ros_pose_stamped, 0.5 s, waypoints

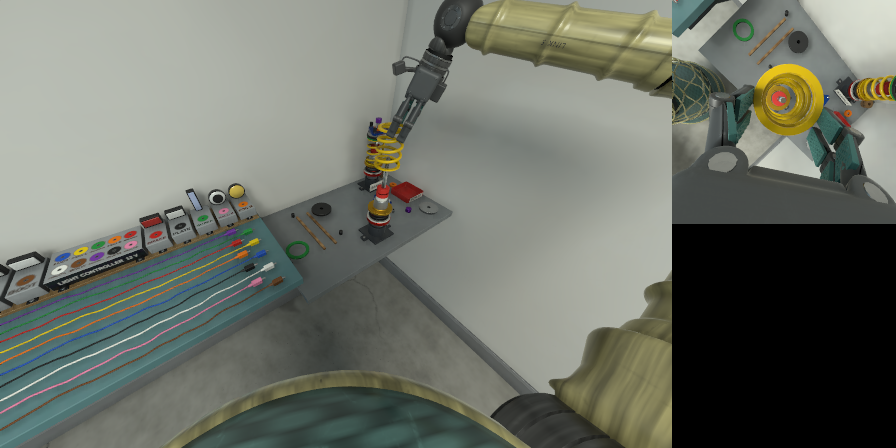R 717 -309 1125, 19 24 -95, 81 -58 1, 78. Base. Camera 133 -16 1342, 73 -14 -67, -19 -98 0
pose: {position: {x: 0.7170, y: -0.3093, z: 1.1249}, orientation: {x: -0.879, y: -0.452, z: -0.139, w: 0.065}}
gripper: {position: 0.0784}
base: {forward: 0.0000, left: 0.0000, turn_left: 0.000}

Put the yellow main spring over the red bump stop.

pose: {position: {x: 0.7158, y: -0.3105, z: 1.0289}, orientation: {x: -0.878, y: -0.453, z: -0.141, w: 0.067}}
gripper: {position: 0.0649}
